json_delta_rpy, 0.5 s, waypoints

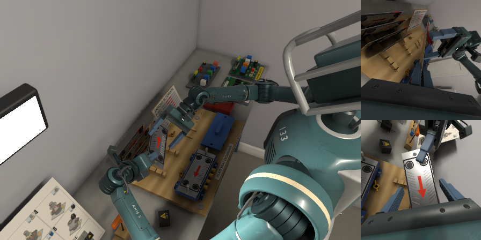R 501 73 191, 22 76 -61, 60 39 70, 91. L 475 152 190, 8 -89 -44, -57 -40 72, 3. Base. Camera 69 565 946, 41 -57 -71, -80 -60 2

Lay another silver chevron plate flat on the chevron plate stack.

{"right": {"position": {"x": 0.8, "y": 5.6, "z": -6.0}, "rotation": {"roll": 0.4, "pitch": -0.1, "yaw": 0.0}, "grip": 0.47}, "left": {"position": {"x": -0.1, "y": -0.5, "z": 1.3}, "rotation": {"roll": -0.3, "pitch": -0.4, "yaw": -0.1}, "grip": 0.00}, "base": {"forward": -0.2, "left": 0.1, "turn_left": 0.0}}
